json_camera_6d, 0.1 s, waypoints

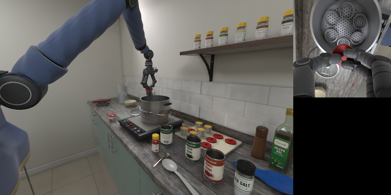R 22 -75 1072, 3 97 22, -72 17 -67, 1, tips 0 -13 157, 15 13 160, -15 8 159. Base. Camera 468, -3 -98 -22
{"arm": {"position": [0.022, -0.075, 1.072], "rotation": [0.690, 0.141, -0.710, -0.724, 0.173, -0.668], "gripper": 0.001, "thumb": [0.000, -0.013, 0.157], "index": [0.015, 0.013, 0.160], "middle": [-0.015, 0.008, 0.159]}, "base": [0.000, 0.000, 0.000]}

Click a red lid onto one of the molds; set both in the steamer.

{"arm": {"position": [0.022, -0.030, 1.082], "rotation": [0.690, 0.141, -0.710, -0.724, 0.172, -0.668], "gripper": 0.000, "thumb": [0.000, -0.010, 0.157], "index": [0.015, 0.010, 0.159], "middle": [-0.015, 0.008, 0.158]}, "base": [0.000, 0.000, 0.000]}
